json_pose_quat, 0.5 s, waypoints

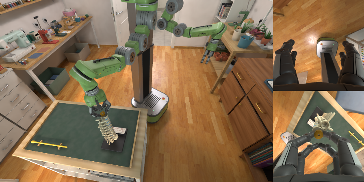R 217 -790 350, 0 0 -100, -37 -93 0, 18, tips 18 -16 147, 18 18 147, -18 7 143, -18 -6 143. L 469 195 240, 0 0 -100, 0 -100 0, 126, tips 18 74 147, 18 -74 147, -18 -74 147, -18 74 147. Base. Camera 612 -943 877, -46 51 -72, 78 63 -6
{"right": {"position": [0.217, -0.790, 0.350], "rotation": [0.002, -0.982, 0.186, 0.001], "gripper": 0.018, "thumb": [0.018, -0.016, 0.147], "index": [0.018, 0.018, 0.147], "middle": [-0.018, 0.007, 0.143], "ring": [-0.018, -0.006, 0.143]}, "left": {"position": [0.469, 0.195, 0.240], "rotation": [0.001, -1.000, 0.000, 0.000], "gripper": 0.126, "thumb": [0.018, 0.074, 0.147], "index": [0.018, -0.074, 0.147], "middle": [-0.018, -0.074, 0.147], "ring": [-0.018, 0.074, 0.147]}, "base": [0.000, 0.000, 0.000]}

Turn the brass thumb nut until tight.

{"right": {"position": [0.217, -0.788, 0.350], "rotation": [0.002, -0.975, 0.222, 0.001], "gripper": 0.003, "thumb": [0.019, -0.006, 0.143], "index": [0.015, 0.001, 0.141], "middle": [-0.018, 0.004, 0.142], "ring": [-0.018, -0.002, 0.141]}}
